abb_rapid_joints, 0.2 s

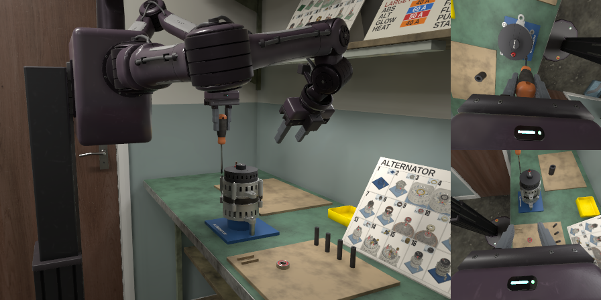R joints 93 81 -83 105 -77 43 33, 432 -270 366, 0 71 -71, 100 0 0, 50. L joints 142 27 -129 119 -58 34 -86, 415 112 352, 0 0 -100, -99 -14 0, 33. Torso joints 887. Base. Camera -87 -1055 494, 40 90 -17, 91 -40 0
T_ROB_R: MoveAbsJ [93.2,81.4,-82.7,104.9,-77.3,43.3,32.5], vmax, fine, tool0;
T_ROB_R: g_MoveTo 49.6;
T_ROB_L: MoveAbsJ [141.9,26.5,-128.7,118.6,-58.2,34.1,-86.0], vmax, fine, tool0;
T_ROB_L: g_MoveTo 32.9;
Set_torso [887.4];
Set_base [0.0,0.0,0.0];

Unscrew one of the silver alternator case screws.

T_ROB_R: MoveAbsJ [93.2,81.5,-82.7,105.0,-77.2,43.3,32.5], vmax, fine, tool0;
T_ROB_L: MoveAbsJ [142.1,26.2,-128.9,118.5,-57.9,34.3,-106.6], vmax, fine, tool0;
T_ROB_L: g_MoveTo 23.2;
Set_base [0.0,0.1,0.0];
